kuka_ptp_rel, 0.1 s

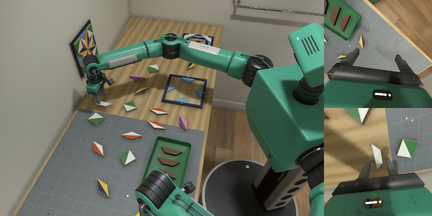R joints 92 42 -93 52 -88 89 -140, 755 -456 55, 0 0 -100, 50 87 0, 46. L joints 110 42 -95 93 105 -97 52, 609 228 211, 0 0 -100, 0 100 0, 110. Torso joints 543. Base. Camera 645 460 975, -14 -64 -76, -97 22 -1

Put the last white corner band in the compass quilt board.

R: PTP_REL {A1 -0.17, A2 -0.02, A3 0.00, A4 -0.03, A5 -0.02, A6 -0.17, A7 -0.01}
